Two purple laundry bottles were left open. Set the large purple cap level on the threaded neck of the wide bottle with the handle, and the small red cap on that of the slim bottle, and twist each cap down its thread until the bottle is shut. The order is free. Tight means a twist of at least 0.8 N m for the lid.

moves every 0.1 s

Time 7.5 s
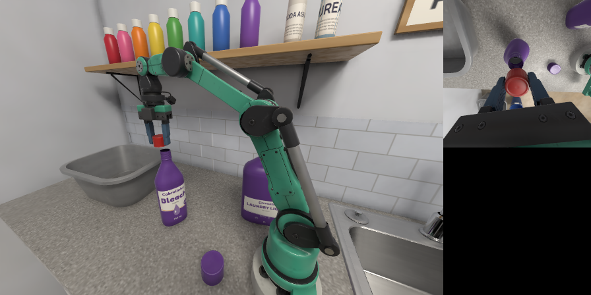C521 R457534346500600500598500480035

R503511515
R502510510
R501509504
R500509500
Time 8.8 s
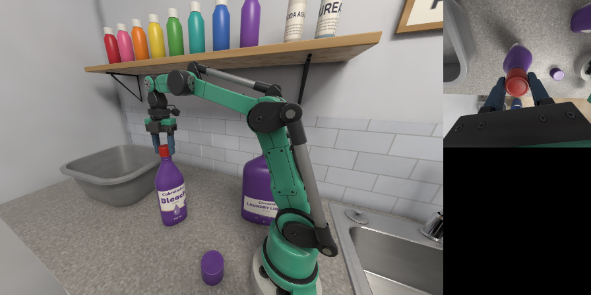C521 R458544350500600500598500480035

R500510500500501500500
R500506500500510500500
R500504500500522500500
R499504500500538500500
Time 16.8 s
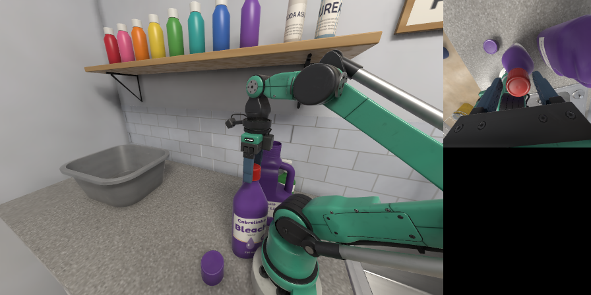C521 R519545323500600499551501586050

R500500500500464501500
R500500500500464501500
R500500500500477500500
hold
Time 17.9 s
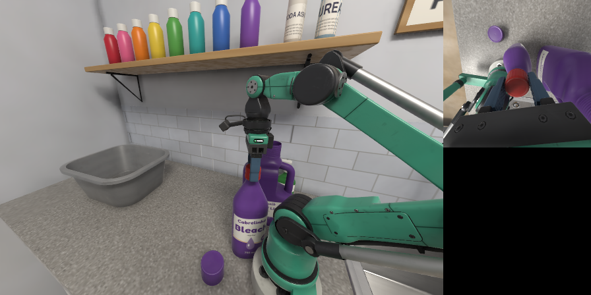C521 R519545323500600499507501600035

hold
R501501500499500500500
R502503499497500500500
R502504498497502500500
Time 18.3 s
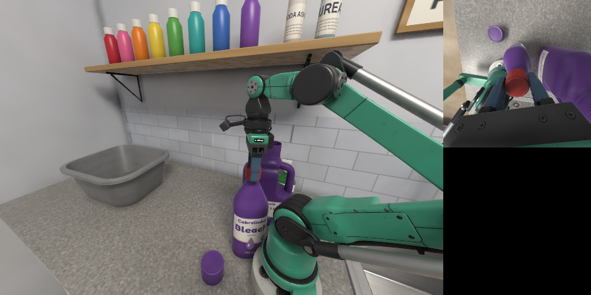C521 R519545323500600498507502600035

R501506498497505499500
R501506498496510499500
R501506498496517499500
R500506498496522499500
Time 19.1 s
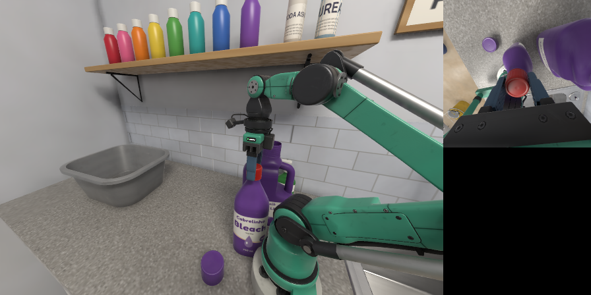C521 R520545324500600499551501586035

R498507496495512500500
hold
hold
R499507496
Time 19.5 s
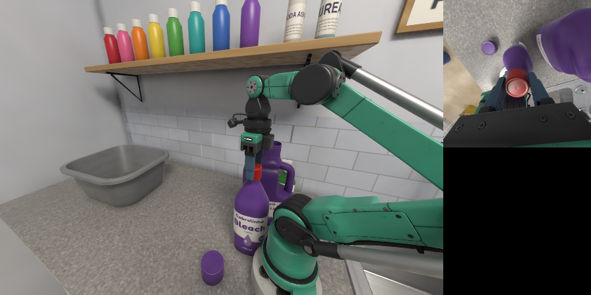C521 R519545324501600499557500582035

R497506498
R494505501496501501500
R488504506498499502500
R481502513500497503500
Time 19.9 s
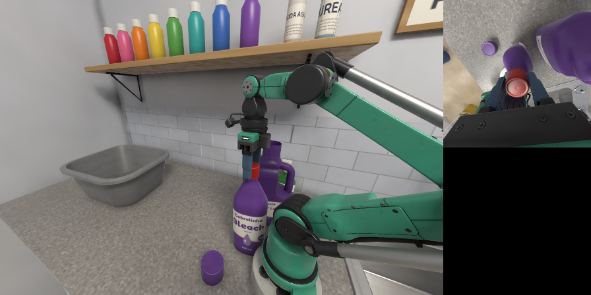C521 R517545325502600498557501582035

R472501518502492503500
R464500520503486502500
R458500519502482501500
R456500517501481501500
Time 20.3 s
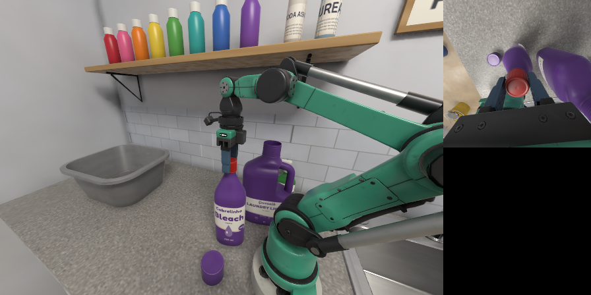C521 R504545333500600499542501591035

R454500517501479501500
R455500517501479501500
R456500517501479501500
R456500517500479501500
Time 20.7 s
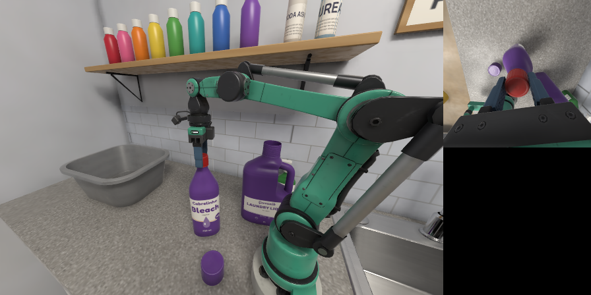C521 R485545340500600500512500599035

R455500518500479501500
R457500518501480501500
R461500517501481501500
R466500514500483501500
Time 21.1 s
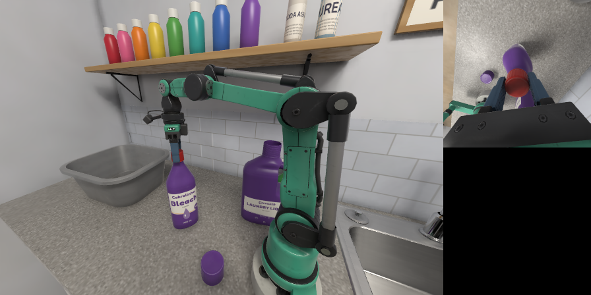C521 R467545347500600499482501598035

R475500511500487500500
R483500507501491500500
R490500504501495500525
R495500502
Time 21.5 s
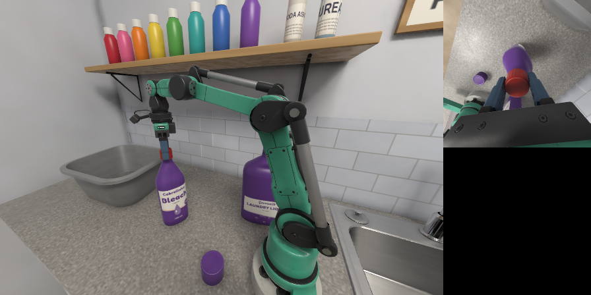C521 R458545350500600499468501595035

hold
hold
hold
hold
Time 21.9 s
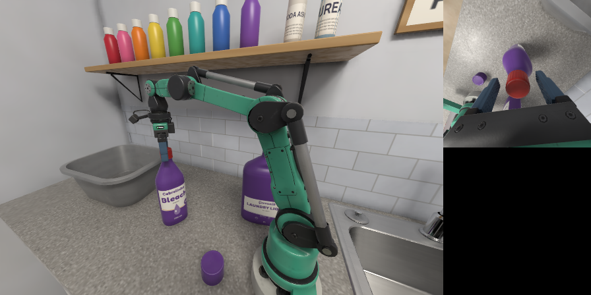C521 R458545350500600499468500595060

hold
hold
R501492500500497500500
R501483499500493501500
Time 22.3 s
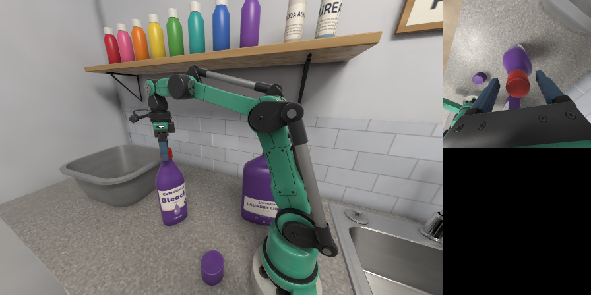C521 R458544350500600500466500594060

R502476495503489504500
R504474489505487508500
R507481481508485512500
R509493475511485516500
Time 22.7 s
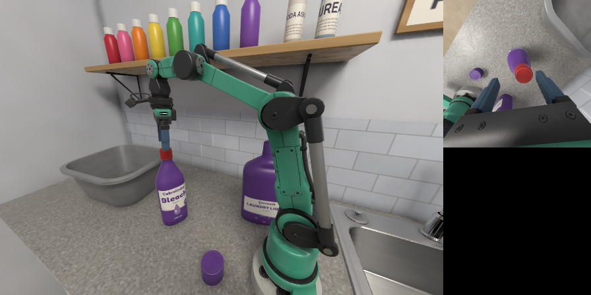C521 R459535347492600504453493588060

R511501472512485518500
R513510471512484518500
R515517471513483518500
R518523471512483516517
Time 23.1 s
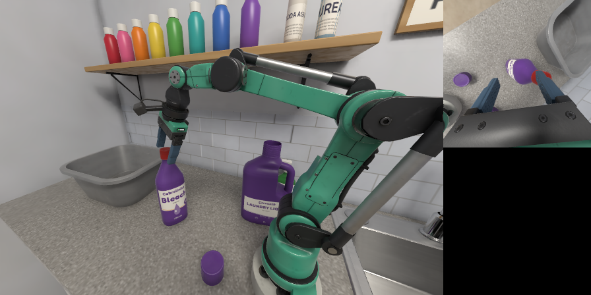C521 R465538334460590517439460568060

R523531468510480509500
R528540466509477500500
R531547467507475493500
R533551470505475486500
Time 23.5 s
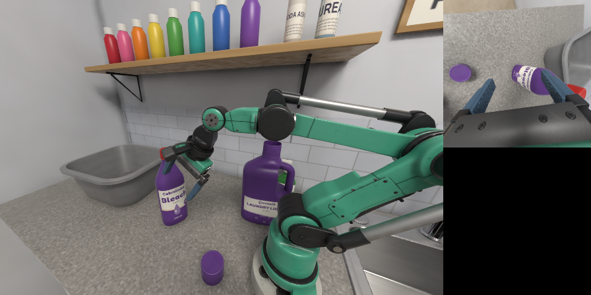C521 R476554320451586515423449540076

R535555473501474475500
R535555477499474467500
R532552482498476468500
R526545487497479474500
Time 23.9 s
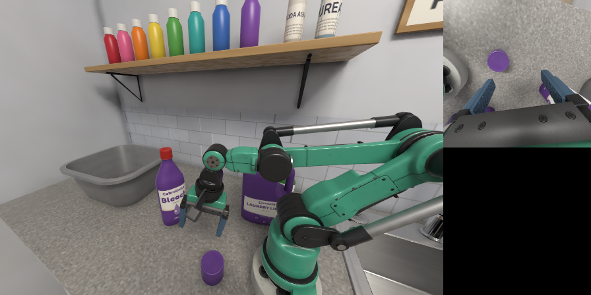C521 R490577311484599503402484507076

R518535492498483483500
R509523496499489492500
R504512499499495497500
hold
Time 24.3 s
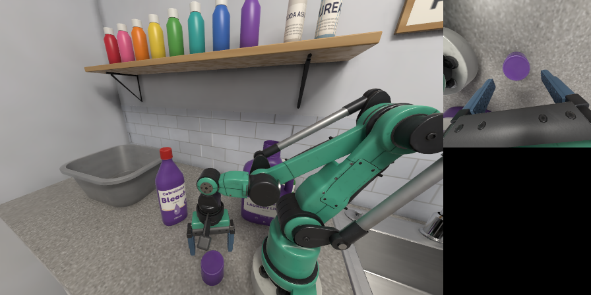C521 R495588309500600499401500489076

R500500500500500500500
hold
hold
R499501500500493500500
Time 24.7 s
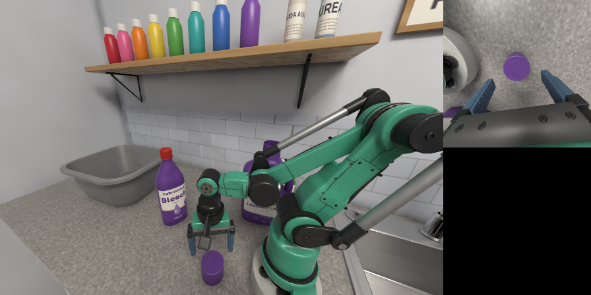C521 R495588309500600499401500489076

R499501500500485500500
R500501500500475500500
R500501500500468500500
R500502500500464500500
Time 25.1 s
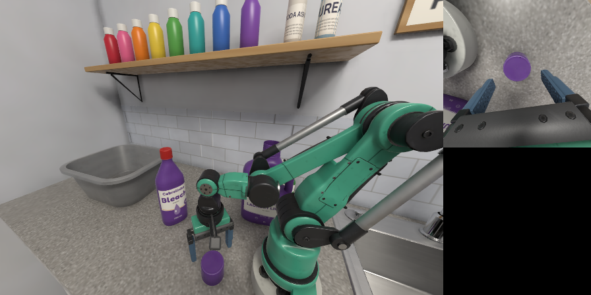C521 R495588309500600500410500457076

R500502500500462500500
R500502499500463500500
R500502499500463500500
R500502500500463500500
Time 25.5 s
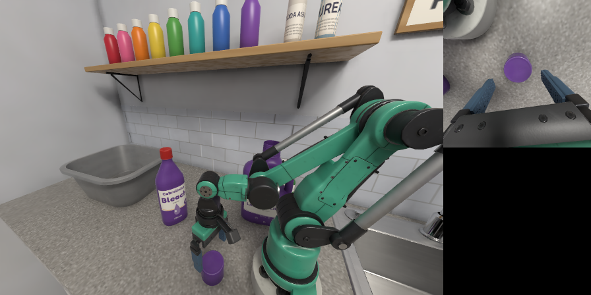C521 R495589308501600500445500416076

R500501500500464500500
R500501500500464500500
R500502500499463500500
R500502500499464499500
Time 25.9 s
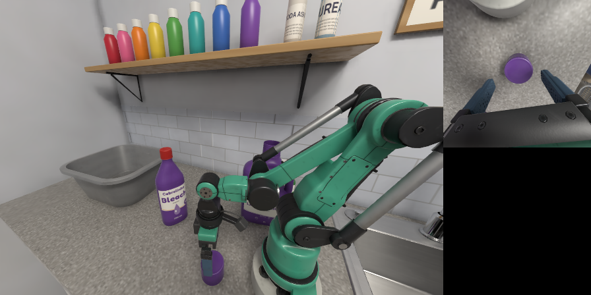C521 R495590308501600500496500400076

R500502500500464500500
R500501500500464500500
R500501499500465500500
R500502499500465500500
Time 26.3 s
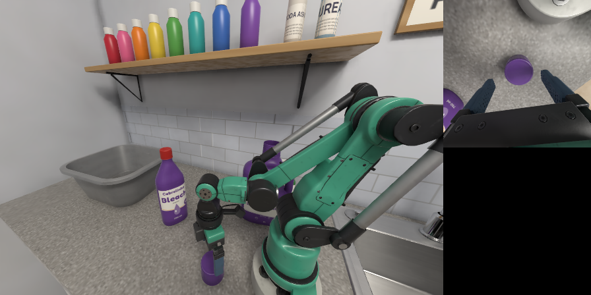C521 R495590308501600500546499411076

R500502500500465500500
R500502500499466500500
R500501500499465500500
R500501500500466500500
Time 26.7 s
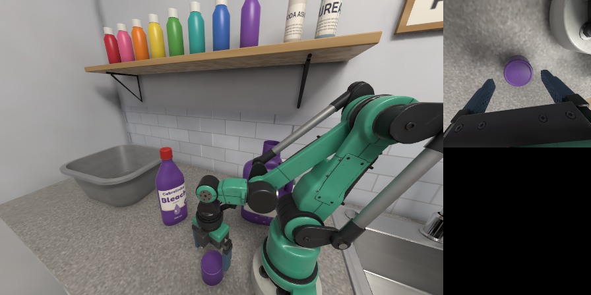C521 R495591308501600500579499439076

R500502500500467500500
R500502500499466500500
R500501500499467500500
R500501499500467500500
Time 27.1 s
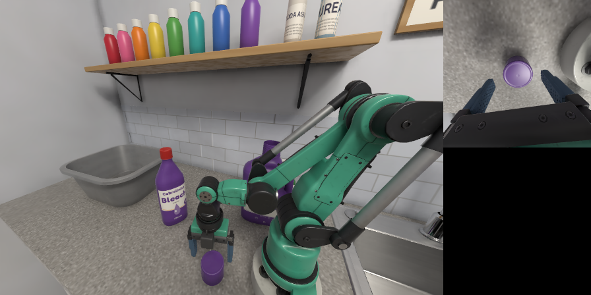C521 R495592308501600500599499485076

R500502499500467500500
R500502500499467500500
R500501500499467500500
R500501500499467501500
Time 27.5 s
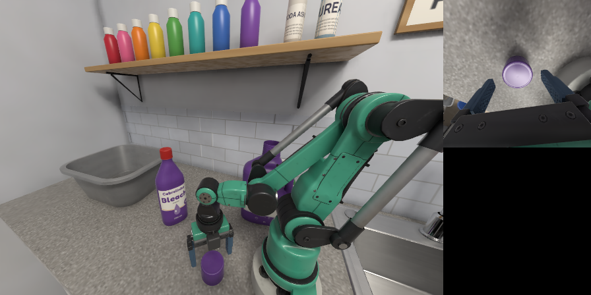C521 R495593308502600500593499538076

R500502500500468501500
R500502500500468500500
R500501499499469500500
R500501499499470500500
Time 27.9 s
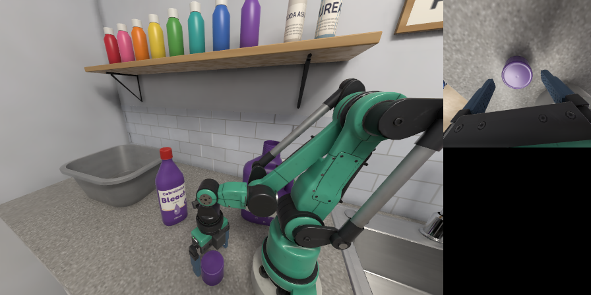C521 R495593308501600499566500575076

R500503500500471500500
R500510500500478500500
R500516500500486500500
R501518500
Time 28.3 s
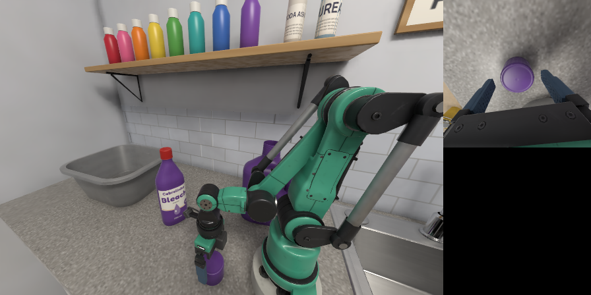C521 R495597308501600500538500592076

R501517500500498500460
R500510500499500500460
R500503500500500500460
R500500500
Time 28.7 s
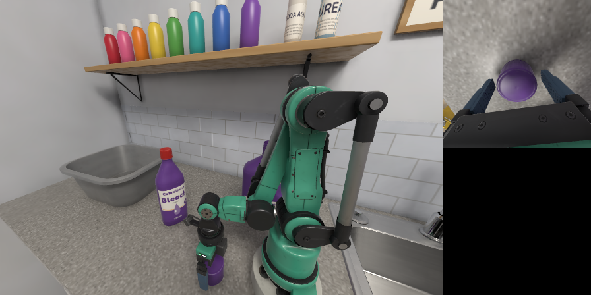C521 R495602308501600499537501593076

R500500500500500500500
hold
hold
R500500500500500500460
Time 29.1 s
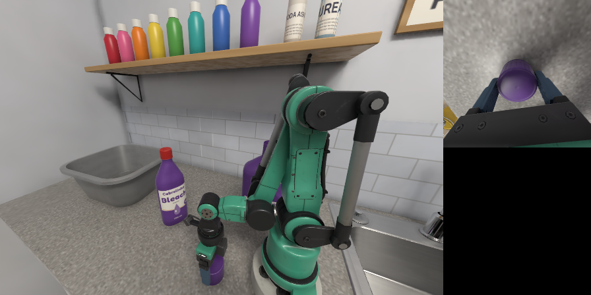C521 R495602308501600499537500593057

R500500500500500500490
R500500500500500500490
R500500500500500500490
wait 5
R500493501500504500500
R499485504500508500500
R499477509501513501500
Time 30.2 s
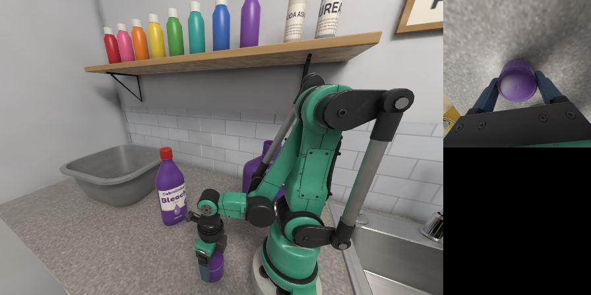C521 R495599308501600499542500591057

R500472514501516502500
R500469518501519503500
R500467522502521507500
R501465525503522510500
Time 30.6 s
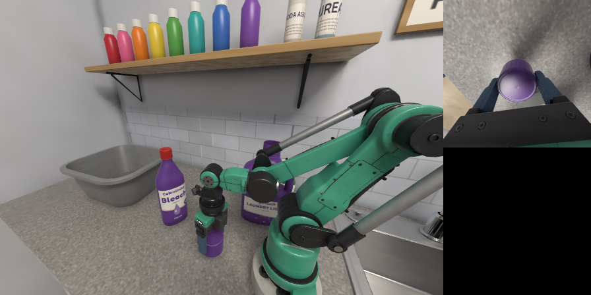C521 R495586316496600501564502577057

R503461530505525512500
R505456535507529515500
R509454538508530515500
R513452539507531513500
